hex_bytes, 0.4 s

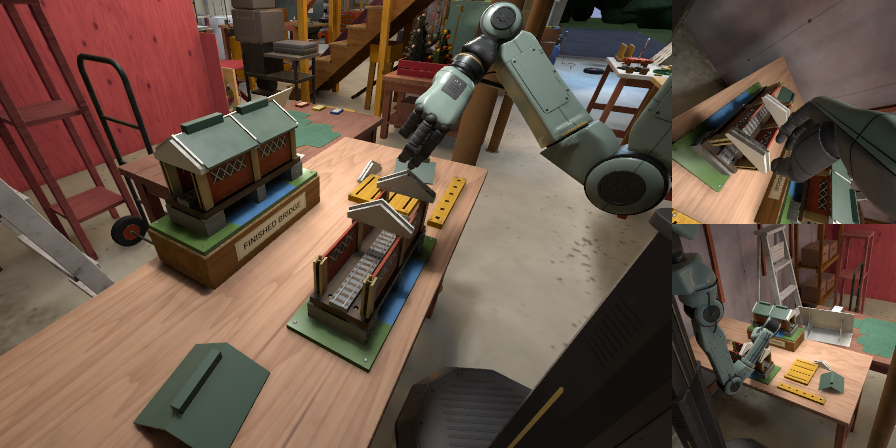R 164 265 610, -40 89 22, -46 1 -89, 26, tips 19 33 149, 31 79 150, 8 78 150, -13 50 72. Base. Camera 508, 1 59 81, 100 -2 0

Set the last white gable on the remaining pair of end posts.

6455EB8A39048CDAA0B898017F77F38007F18008008008008007E083F800800800
